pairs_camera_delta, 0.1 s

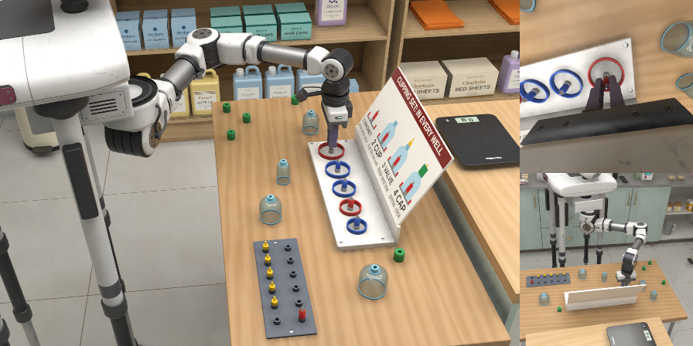R 191 -86 1638, 2 79 61, -9 -61 79, 12. Base. Camera 991, -2 -79 -61

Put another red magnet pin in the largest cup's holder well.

position x=+0 y=+7 z=+4 rotation rx=+0.0 ry=+0.0 rz=-0.1 grip=-12
